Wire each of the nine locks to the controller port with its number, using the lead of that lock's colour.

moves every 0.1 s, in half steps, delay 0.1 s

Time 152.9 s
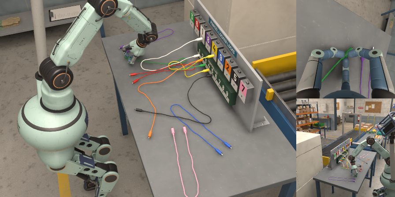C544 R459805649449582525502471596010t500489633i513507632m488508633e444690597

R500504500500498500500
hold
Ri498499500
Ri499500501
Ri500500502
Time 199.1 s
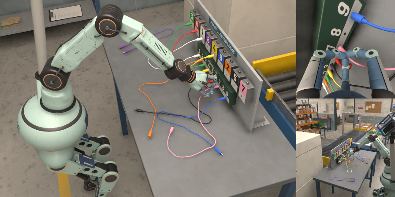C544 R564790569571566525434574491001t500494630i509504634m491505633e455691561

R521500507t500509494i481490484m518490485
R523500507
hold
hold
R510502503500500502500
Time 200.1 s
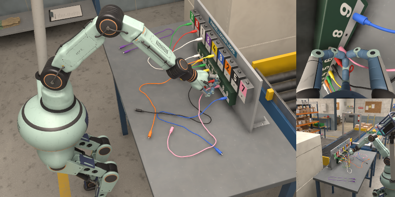C544 R564789569570567524433573491008t500488631i510506632m490506632e455691561

R481470494500502498500i503502501m497502501
R472464489t500499500
R455462480500504500500
R440464472498506502500m501500500
R421452470498506502500
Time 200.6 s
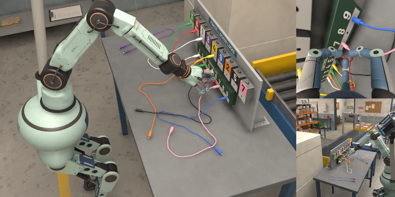C544 R554779564571567522433574493017t500484632i515508633m486509633e444681561

R403438470498506502500
R397428483494502499500
R399422501489494495500
R402420519477478495500
R408424536465464496500
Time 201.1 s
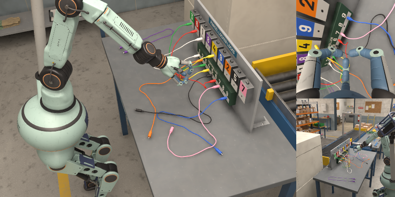C544 R527759562573566518436575483017t500484632i515508633m486509633e414665564

R418430551459452495500
R425438560457444496500
R434450567457440498500
R443462572462438499500
R451470573462434501500
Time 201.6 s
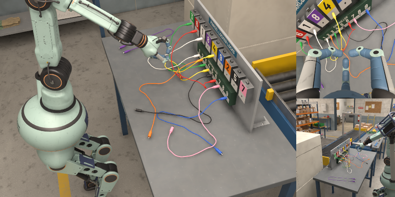C544 R509745577566571525457562434017t500484632i515508633m486509633e392661567

R455478572464434505500
R459488574467434506500
R462494576469432508500
R465498575473432510500
R469504573475432511500
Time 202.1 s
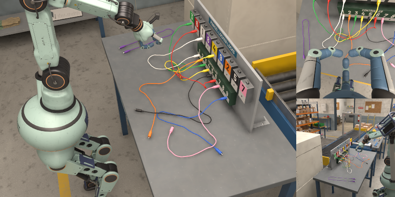C544 R496742597544583534506535406017t500484632i515508633m486509633e387661565

R469510573475430511500
R471514574478432513500
R473520574482432515500
R473524574484430516500
R473528572484430518500
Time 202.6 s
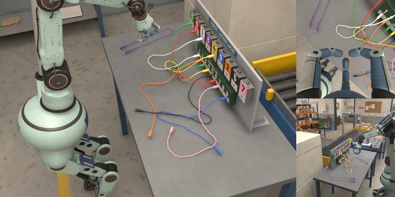C544 R487746616511594533560520422017t500484632i515508633m486509633e400662566

R473532572486432518500
R473540574488432520500
R474544576489432522500
R474550578491434523500
R472558580493432523500
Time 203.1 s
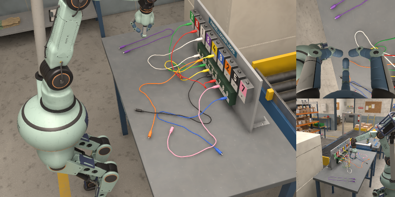C544 R479756636477596516592527470017t500484632i515508633m486509633e422669578

R470566581493434525500
R470574581493436527500
R468588581495442527500
R466594577497454523500
R466596565496470517500
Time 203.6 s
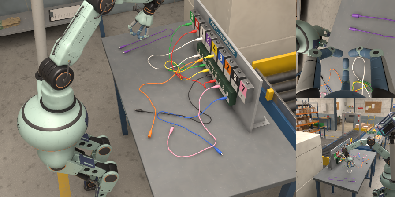C544 R470776657452587489584549522017t500484632i515508633m486509633e440690603

R472590550495484511500
R478576531495492509500
R484558514495496507500
R493530505
hold
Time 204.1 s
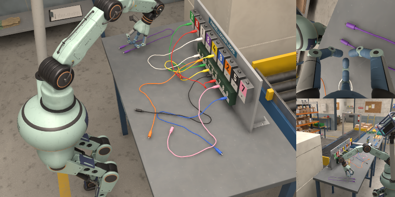C544 R464796666446581478576558530017t500484632i515508633m486509633e445710619

hold
R500500498
hold
R498502500500498500500
R482512500500488500500
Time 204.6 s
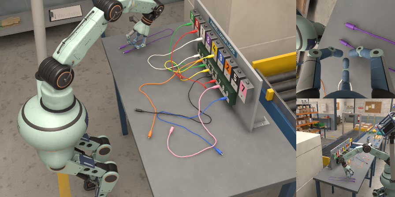C544 R464796666446582479576558530017t500484632i515508633m486509633e446710619

R466524500500478500500
R466530502500476500500
R476530501500478500500
R486526498500484500500
R492520499502488500500
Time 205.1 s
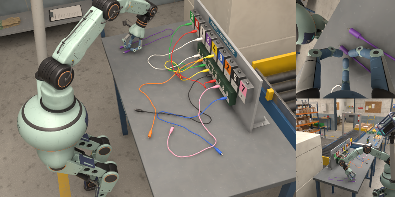C544 R457803666451582469569558544017t500484632i515508633m486509633e442712624

R496512501
R498508498
hold
Ri499500500
Rt500505500i495498500m504497500
R500504500498500500500
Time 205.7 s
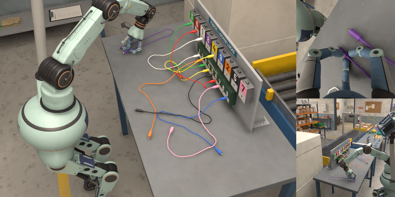C544 R456805666453582468568557546016t500484633i514508633m487508632e442712624

Rt500505500i495498500
Rt500499500i495497500m501500500
Rt500500499i499499499m502499499
Rt500503498i495497496m506497496
hold
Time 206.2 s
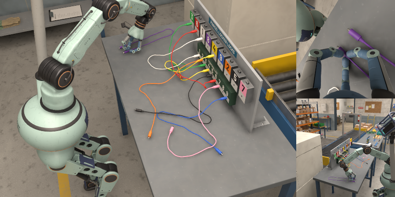C544 R457805666453582468568557546010t500486632i510505633m489506633e442713624

hold
Rm504498497
hold
hold
R505470493504500497500
R512438486511498494500
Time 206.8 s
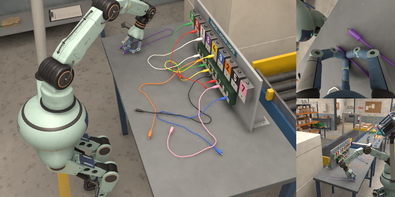C544 R457804666453582468568557546006t500489631i509505632m490505632e442713624

R523420473527480492500i495499496m505498497
R532422464541462491500t500501500i494498496
R539428457545452486500t500503499i494497496m507497496
R544436454544446482500t500504498i493497495m508497495
R546444454540444479500i492496495m508496495
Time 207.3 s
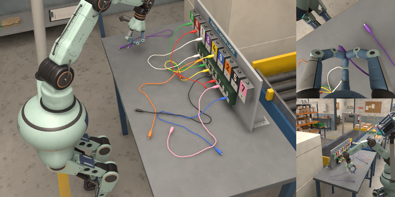C544 R466784656471595487550527582004t500491630i509504632m491504632e434687605

R546452454535444475500t500504498i491496494m509496494
R548456451529440472500t500503499i490496494m510496494
R550458451524440469500t500504499i489496493m511496493
R550464453518440467500t500504498i488495492m512495492
R552466453511440464500t500505497i487495490m513495490
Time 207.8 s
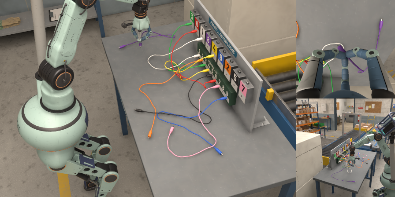C544 R479773645496600504507496600002t500493630i509503633m491503633e426674590

R554470453505440463500t500506497i486494490m514494490
R556472452501440462500i486494489m514494489
R554476453493442463500t500507496i485493488m515493488
R556478452487442461500
R559482454483442460500t500508495i483492486m516492486
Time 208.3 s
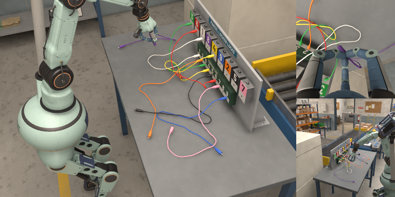C544 R494766632526596511452503587001t500493630i509503633m491503633e417668578

R559484456479442460500
R561484456471446463500i483492485m517492485
R563486455467448464500
R563490459463448466500
R563492459460450469500
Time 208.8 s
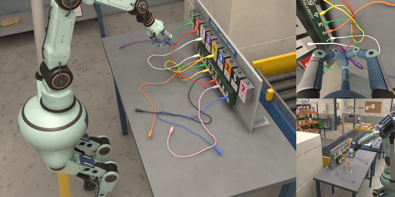C544 R512761619552585510422542547001t500494630i509503633m491503633e414666574

R565494459456452471500
R567496461452454474500
R572500462449456477500
R572500466449458478500
R571502471451460480500
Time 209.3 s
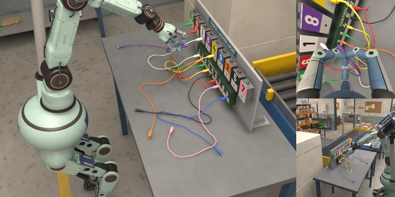C544 R530760608568574502427567487001t500494630i509503633m491503633e420668575

R565502475455468484500
R561502486472482488500
R552502495489494491500
R530500498
R510500499t500505497i487494490m513494490
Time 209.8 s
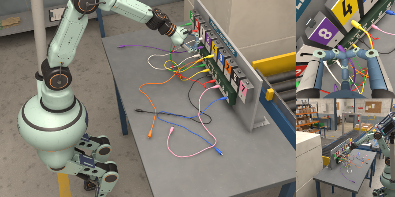C544 R546760604575566497440567455001t500494630i509503633m491503633e430673578

hold
hold
hold
hold
hold
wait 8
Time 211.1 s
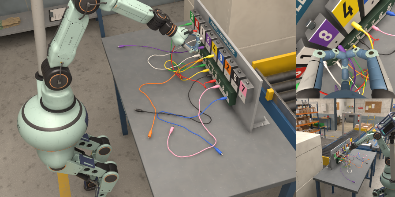C544 R547760604576565497440567456001t500494630i509503633m491503633e431674578

hold
hold
hold
hold
hold
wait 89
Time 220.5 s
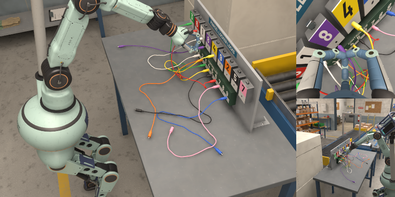C544 R547760604576565497440567456001t500494630i509503633m491503633e431674578

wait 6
R504502499
R508502501498498500500
R510504501498496502500
R510504501
R508502501
R506500501
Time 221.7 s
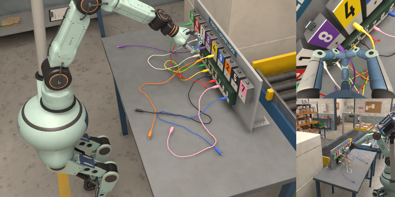C544 R549760604575566498440566454001t500494630i509503633m491503633e432675578

R508498503
R512500502
R515500504
R517500506i486493489m514494489
R521500507t500506496i485492487m515492487
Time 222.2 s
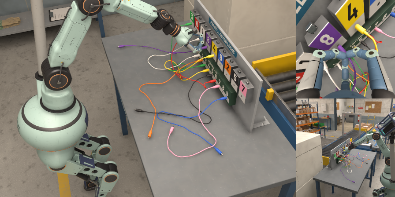C544 R551760604575566497440566454001t500494630i509504633m491504633e434676579

R523500507t500507495i483491486m517491486
R523502507t500508495i483491485m518491485
R523502507
hold
hold
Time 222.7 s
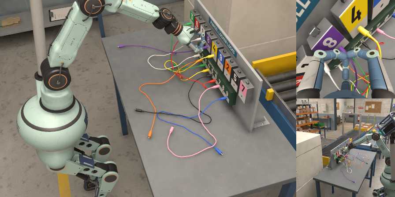C544 R553760605575566497440566455001t500496629i509506632m491506633e436677580

hold
R510504501500498500500t500504497i484489488m516490487
R502502498500498502500t500498500i492494494m509494493
R500500498t500490503i502500499m499500498
R500496500t500489504i505503500m495503500
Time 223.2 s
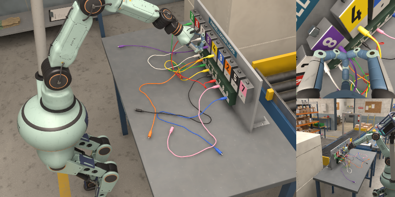C544 R553760605574567498440565454001t500494629i509505632m491505633e436677579

R496488499500500498500t500490503i506504500m495504500
R489480495t500494502i505503501m496503500
R481470494502500498500t500498500i502501500m498501500
R473464493504500497500
R455468496508504501500
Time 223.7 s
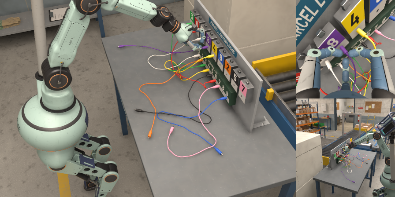C544 R549754604576566499441567455017t500483632i514508632m486508632e430673577

R436474502517508506500
R414488523532516516500m501500500
R401500543548524526500
R399512560553530533500
R402522569549530538500
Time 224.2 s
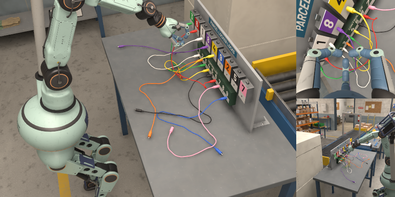C544 R528751611567574508428567484017t500483632i514508632m486508632e418667573

R407530575544530543500
R411534578539530549500
R414538582533532554500
R416540584527532555500
R416542586522532560500
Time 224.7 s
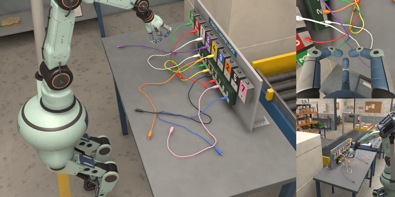C544 R501761634533591524408525531017t500483632i514508632m486508632e415667575

R419544587514534563500
R423546587506532562500
R423550587498532563500
R425552587490532562500
R425556587482532561500
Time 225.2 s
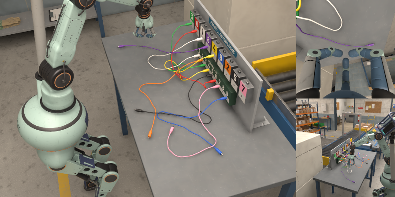C544 R481772655492597525420479557017t500483632i514508632m486508632e425673586

R424560585475532558500
R424564583469530555500
R433564573466526547500
R443564560467520539500
R457558540475512525500
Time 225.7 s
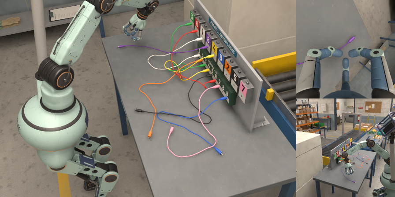C544 R461788676451587507454468582017t500483632i514508632m486508632e439694609

R473546522486504514500
R487526508495502507500
R496510503
hold
hold
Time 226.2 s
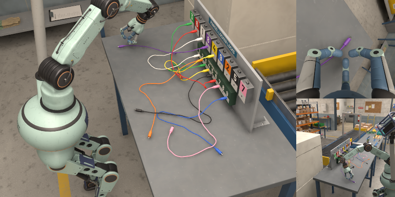C544 R455796680443582501460472587017t500483632i514508632m486508632e443706619

R483514494
R466530490
R467534492
R477530495
R488522498
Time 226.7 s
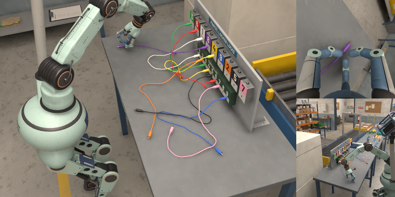C544 R449802678443582501460471587017t500483632i514508632m486508632e441705619

R494516499
R496512501
R498508500
hold
R498504502500500502500t500500501
Rt500505501i496498501m503497501
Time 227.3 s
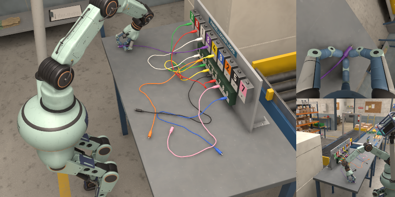C544 R448805678443582501460472587017t500484632i514508632m487509632e441705620

hold
Rt500505500i496497500m504497500
Rt500500499i500499500m505497500
Rt500502498i497498498m503498498
Rt500504497i494497496m505497496
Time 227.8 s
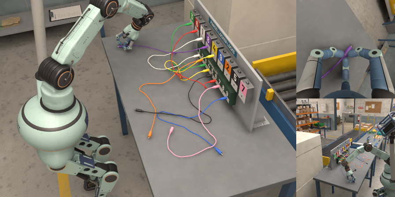C544 R448805678443582501460471587011t500487633i513507633m490506634e441706620

Rm504497496
Ri496498499
Ri498499501
hold
hold
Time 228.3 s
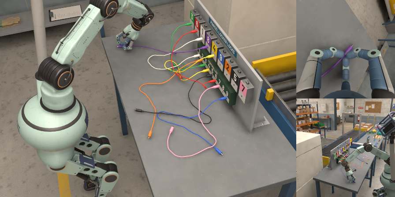C544 R448805678443582501460471587007t500487633i509506630m491506633e441706620

hold
hold
Ri500499501m503496497
R501486496502500498500
R503452492505500495500
